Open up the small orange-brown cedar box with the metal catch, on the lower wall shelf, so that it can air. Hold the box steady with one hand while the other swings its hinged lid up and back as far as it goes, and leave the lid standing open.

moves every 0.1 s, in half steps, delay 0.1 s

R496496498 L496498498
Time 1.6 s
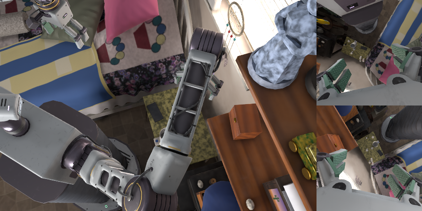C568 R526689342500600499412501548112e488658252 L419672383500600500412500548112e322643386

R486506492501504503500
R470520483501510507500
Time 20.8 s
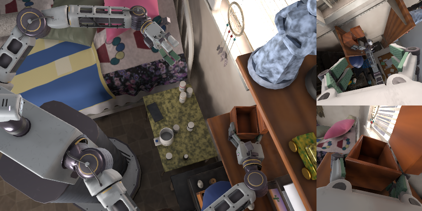C568 R577745321503534594600500497085e489730214 L509708385564501423490401491106e373692412

hold
hold
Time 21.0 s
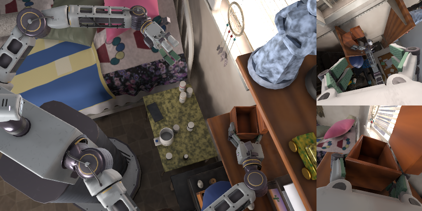C568 R578745321503534594600500497085e489730214 L509708385564501423490401491106e373693412

R496496498
R496498498
hold
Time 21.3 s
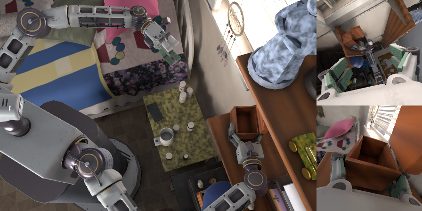C568 R578745321503534594600500497085e489730214 L509708385564501423490401491106e373693412

hold
hold
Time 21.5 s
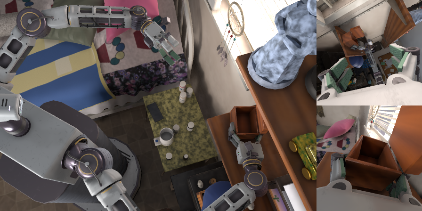C568 R578745321503534594600499497085e489730214 L509708385564501423490401491106e373693412

R496494498500500500500
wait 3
R496496498500500500521
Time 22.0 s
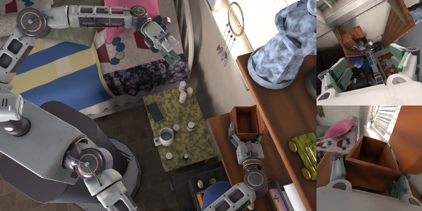C568 R578745321503534594600499497085e489730214 L509708385564501423490401491106e373693412

hold
hold
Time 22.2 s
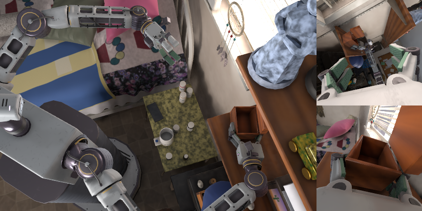C568 R578745321503534594600499497094e489730214 L509708385564501423490401491106e373693412

hold
hold
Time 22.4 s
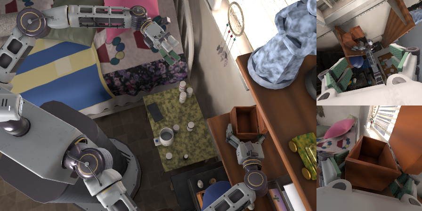C568 R578745321503534594600499497106e489730214 L509708385564501423490401491106e373693412

hold
R496496494
R495494481
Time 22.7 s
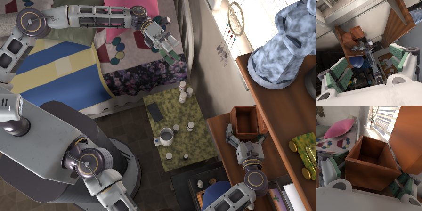C568 R578745321503534594600499497106e489730214 L509708385564501423490401491106e373693412

R493492466
R494492458
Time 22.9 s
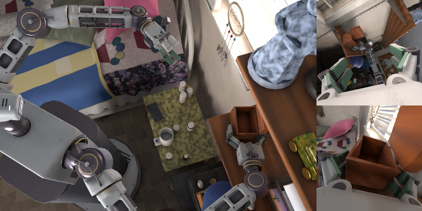C568 R578745318503534594600499497106e487731213 L509708385564501423490401491106e373693412

R495490456
R495488456
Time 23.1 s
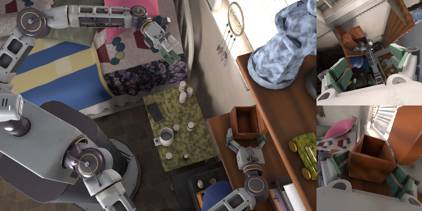C568 R577745314503534594600499497106e485731212 L509708385564501423490401491106e373693412

R489484460
R474476469
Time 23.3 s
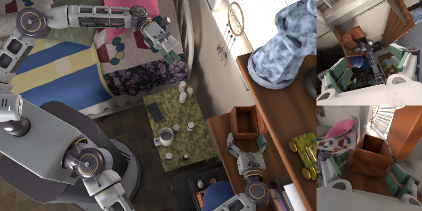C568 R577744310503534594600499497106e484731211 L509708385564501423490401491106e373693412

R457464473
R441452470
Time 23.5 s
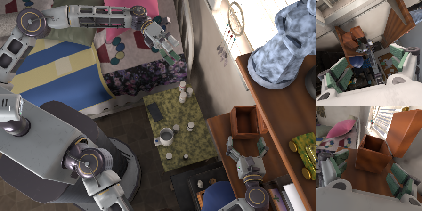C568 R574741306503534594600499497106e479731208 L509708385564501423490401491106e373693412

R433444464
R431444463e456518481
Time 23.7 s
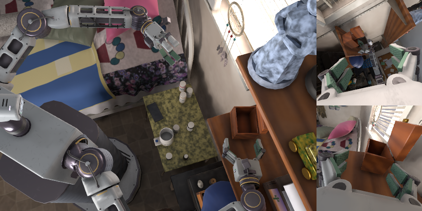C568 R568736303504534594600499496106e473730205 L509708385564501423490401491106e373693412

R440450467e465534489
R454460476
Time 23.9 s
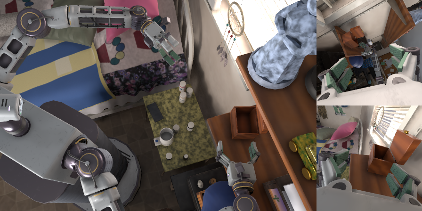C568 R561730299504534594600499496106e468734203 L509708385564501423490401491106e373692412

R468474484
R484484491
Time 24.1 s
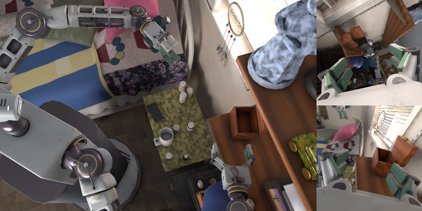C568 R557727297504534594600499496106e465734202 L509708385564501423490401491106e373693412

hold
hold
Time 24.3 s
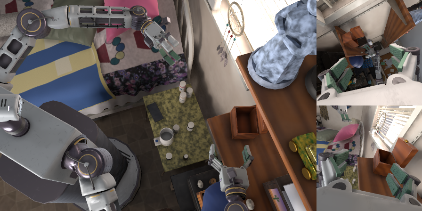C568 R556726296504534594600499496106e465734202 L509708385564501423490401491106e373693412

R496496500
hold
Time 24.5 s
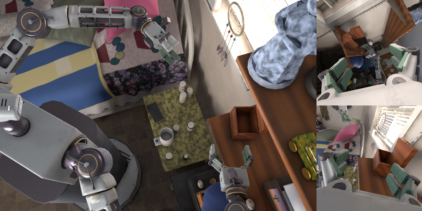C568 R556726296503534594600500497106e465734202 L509708385564501423490401491106e373693412

hold
hold
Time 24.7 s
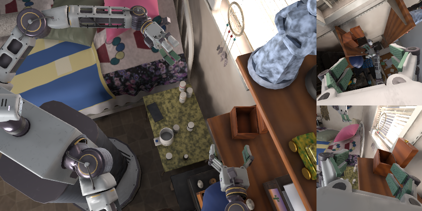C568 R556726296503534594600500497106e465734202 L509708385564501423490401491106e373693412

hold
hold
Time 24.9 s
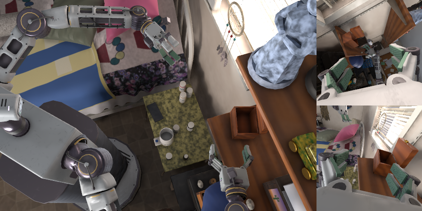C568 R556726296503534594600500497106e465734202 L509708385564501423490401491106e373693412

hold
hold
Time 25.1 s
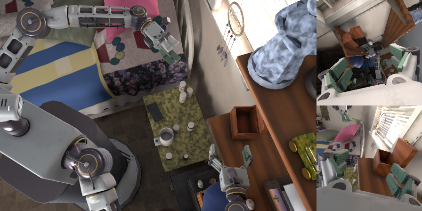C568 R556726296503534594600500497106e465734202 L509708385564501423490401491106e373693412

done
